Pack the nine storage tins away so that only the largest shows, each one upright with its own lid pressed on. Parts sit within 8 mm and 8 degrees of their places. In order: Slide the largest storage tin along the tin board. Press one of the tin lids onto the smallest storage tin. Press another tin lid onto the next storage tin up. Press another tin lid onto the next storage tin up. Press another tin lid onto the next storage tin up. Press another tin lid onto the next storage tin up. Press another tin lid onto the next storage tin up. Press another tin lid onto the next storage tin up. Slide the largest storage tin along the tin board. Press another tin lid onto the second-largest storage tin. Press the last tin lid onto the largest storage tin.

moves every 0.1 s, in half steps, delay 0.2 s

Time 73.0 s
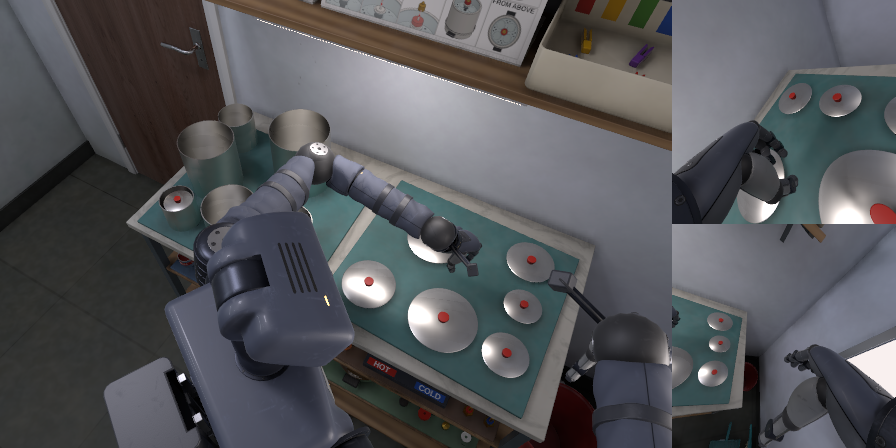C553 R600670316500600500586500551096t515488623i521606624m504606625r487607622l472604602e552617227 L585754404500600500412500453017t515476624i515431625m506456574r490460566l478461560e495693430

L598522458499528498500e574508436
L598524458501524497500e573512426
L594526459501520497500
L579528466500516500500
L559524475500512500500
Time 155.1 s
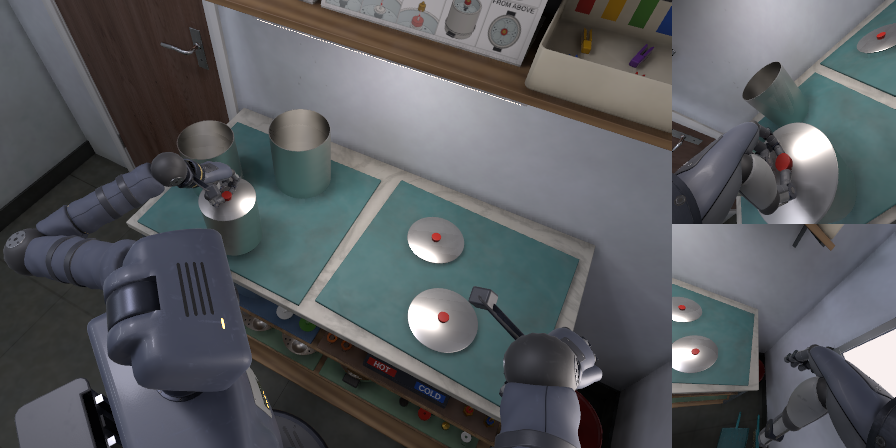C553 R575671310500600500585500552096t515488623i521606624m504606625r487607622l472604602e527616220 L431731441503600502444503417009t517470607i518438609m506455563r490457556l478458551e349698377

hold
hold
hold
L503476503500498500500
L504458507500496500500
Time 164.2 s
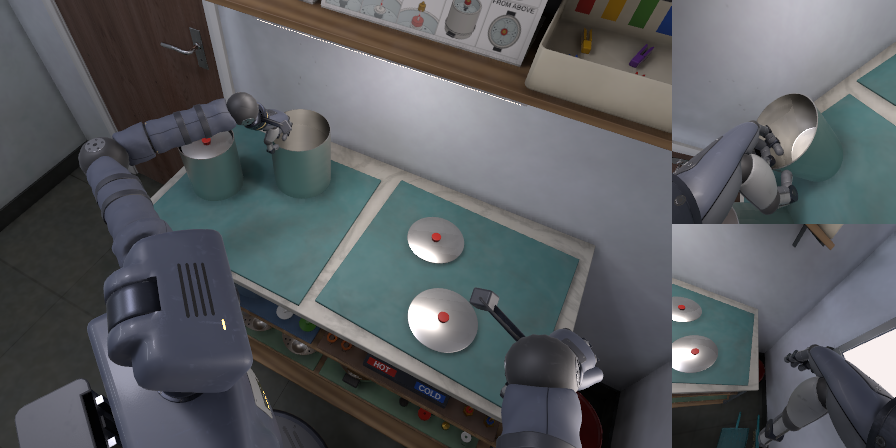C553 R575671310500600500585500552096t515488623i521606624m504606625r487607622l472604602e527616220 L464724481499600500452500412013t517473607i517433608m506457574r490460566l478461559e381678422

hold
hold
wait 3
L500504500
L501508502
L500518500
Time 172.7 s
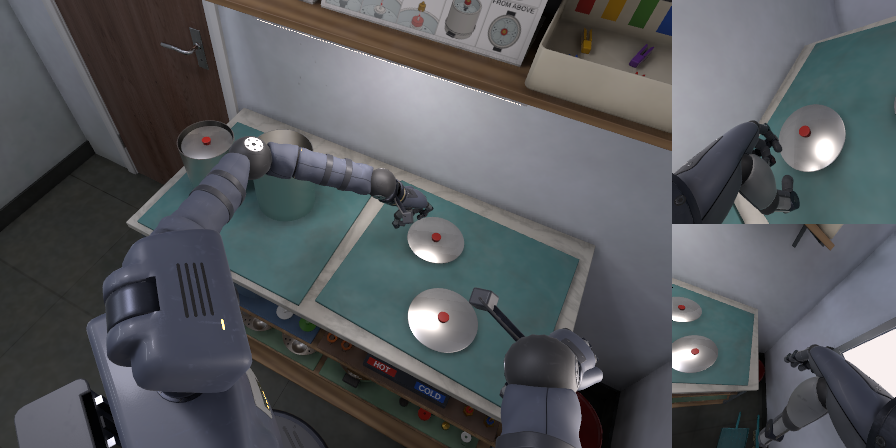C553 R575671310500600500585500552096t515488623i521606624m504606625r487607622l472604602e527616220 L557761442500600500409500459022t516479606i517428607m506456575r490460566l479461560e458687429

L563538494502506499500
L549530495502504499500
L527516498
hold
L499500503
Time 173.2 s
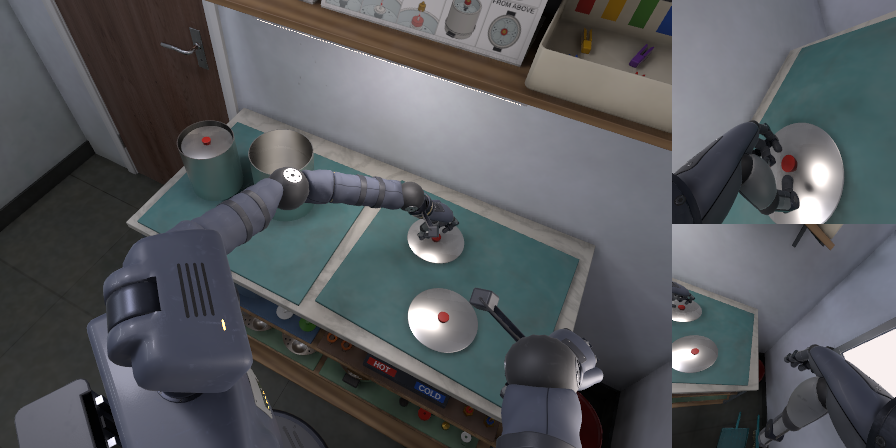C553 R575671310500600500585500552096t515488623i521606624m504606625r487607622l472604602e527616220 L572770440499600500407499464022t516479606i517428607m506456575r490460566l479461560e475696417

hold
hold
L499504503
L498508507
L498512507
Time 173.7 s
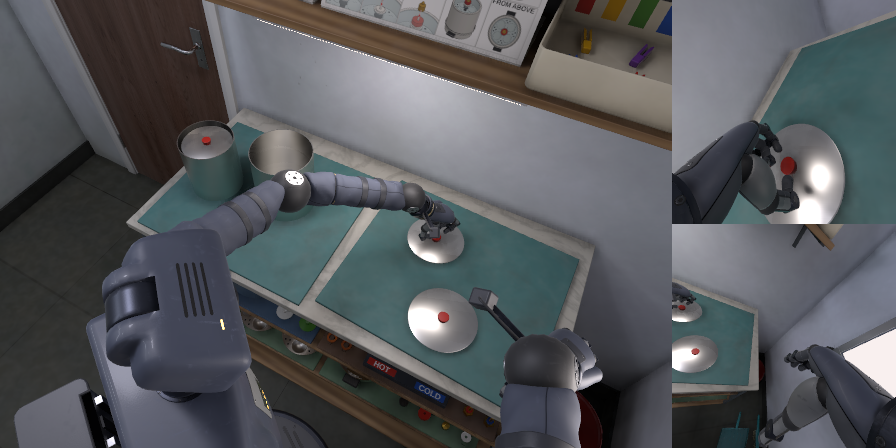C553 R575671310500600500585500552096t515488623i521606624m504606625r487607622l472604602e527616220 L572770440500600500407500464022t516479606i517428607m506456575r490460566l479461560e475696417

L499516503t501496500i500504501
L499518503t501495500
L500518500i501505500
L500514500i501505500
L500508500t500498500i501505500
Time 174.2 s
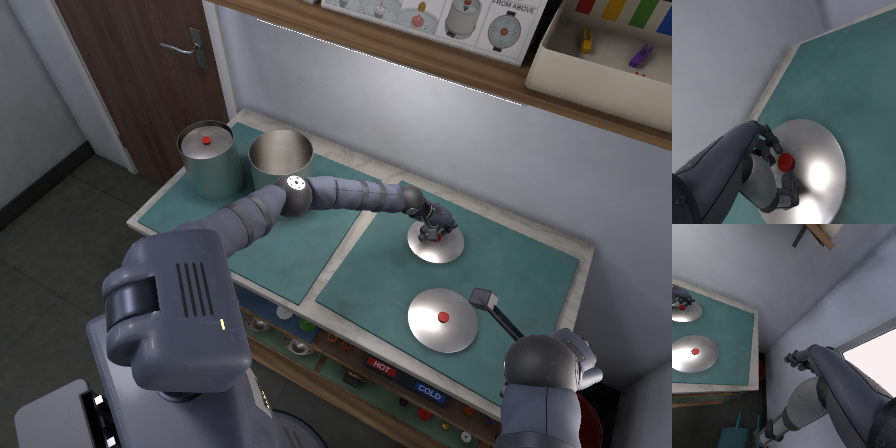C553 R575671310500600500585500552096t515488623i521606624m504606625r487607622l472604602e527616220 L572774441500600500407500464016t517475606i517431608m506456575r490460566l479461560e476699415

Li500505500
Lt500501500i500501500
Lt500498498i500503498m500500499r500500499l500500499
Lt500493497i501507496m500500497r500500497l500500497
Lt501489496i502510495l501500497
L500492500t501491497m500500497r500500497
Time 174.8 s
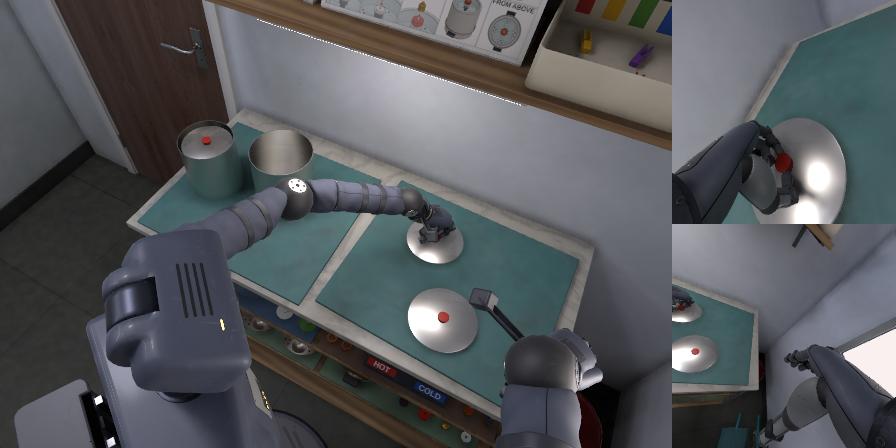C553 R575671310500600500585500552096t515488623i521606624m504606625r487607622l472604602e527616220 L572776441500600500407500464013t517474606i518436608m506456574r490460566l479461560e476700415

L496480501t501490497i502511496m500500497r500500497l501499497
L481464506m500500497r500500497
L464450512499496498500m500500497r500500497e453456549
L447438519499492498500m500500497r500500497l500500498e438446556
L436432523500490500500e429446552
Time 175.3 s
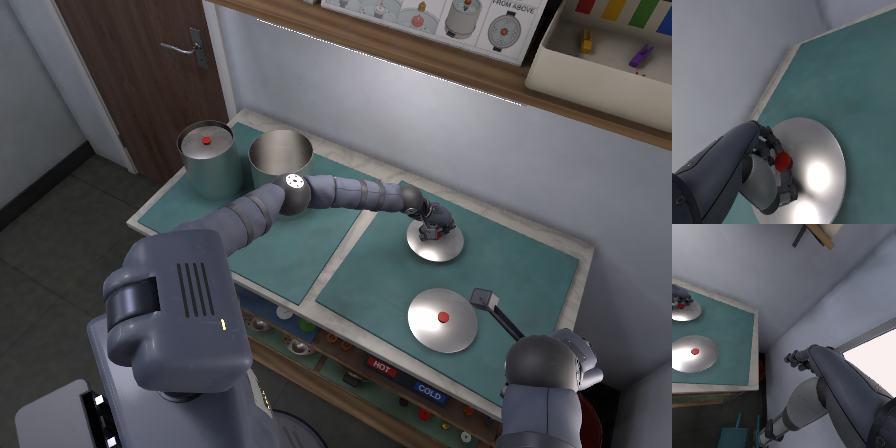C553 R575671310500600500585500552096t515488623i521606624m504606625r487607622l472604602e527616220 L570772442500600500407500464010t517472606i518436608m506456570r490460561l479460555e474697418

L428428523498488501500m500500497r500499497l500500498e425446547
L426426524498486501500e420452540
L424426524498486501500m500500497l500499498
L422426525499484503500
L421428527501484502500m500499498r499499499
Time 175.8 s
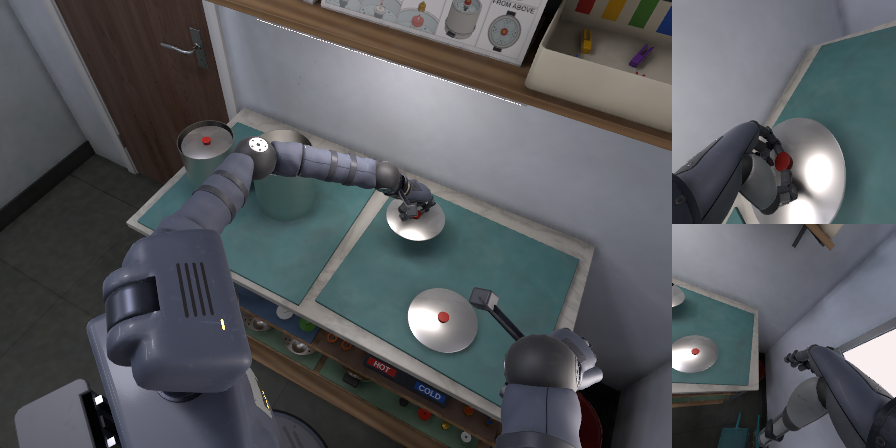C553 R575671310500600500585500552096t515488623i521606624m504606625r487607622l472604602e527616220 L553754447501600500411501455010t517471606i518436608m506456565r491460558l479460553e454683431

L419430528500482500500
L419432528498480501500r499498499l500499499
L419434528498480501500
L417438529499480503500
L413442530501480502500
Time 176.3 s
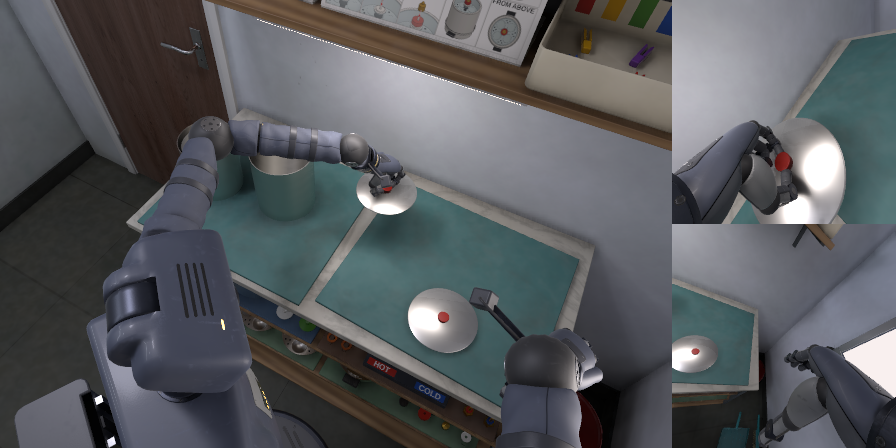C553 R575671310500600500585500552096t515488623i521606624m504606625r487607622l472604602e527616220 L530733455501600500420501440011t517471606i518436608m506455563r490458556l478459551e427674436

L411446531500478500500e424488493
L409452531500478500500e423492489
L405460530499478503500e426500486
L403466533499478503500e427502481
L402476534498478501500
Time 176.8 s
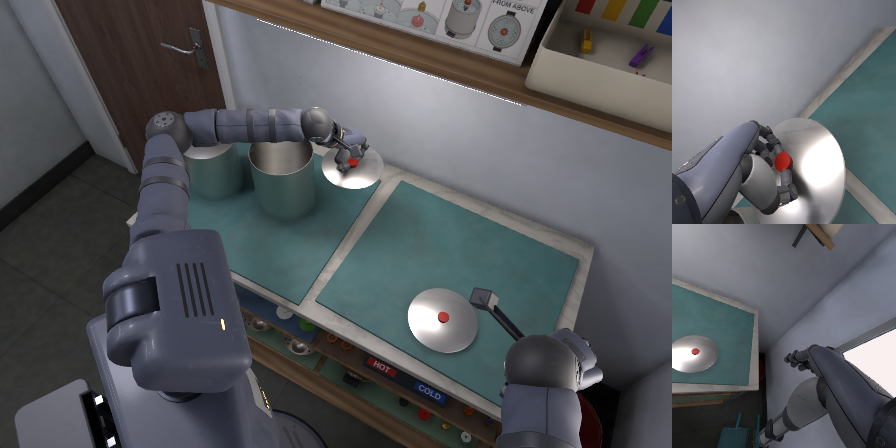C553 R575671310500600500585500552096t515488623i521606624m504606625r487607622l472604602e527616220 L506719463501600501434501425011t517471606i518436608m506455563r490458556l478458551e406672434

L402480534500478500500
L400486534500478500500
L398488537501478502500
L398492535501478502500
L400496534500478500500
